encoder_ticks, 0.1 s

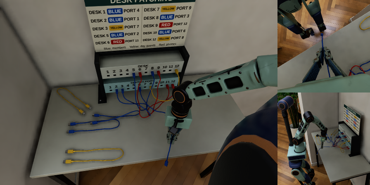R joints 36 28 59 133 -28 44 -129, 314 97 114, -17 2 -99, 13 99 0, 3. Torso joints 402. Base. Camera -2 252 820, 64 -1 -77, 1 -100 2
2459,2365,2714,3560,1733,2551,577,3,402,0,0,2048

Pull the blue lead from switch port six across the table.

2429,2358,2704,3529,1776,2559,657,0,402,0,0,2048
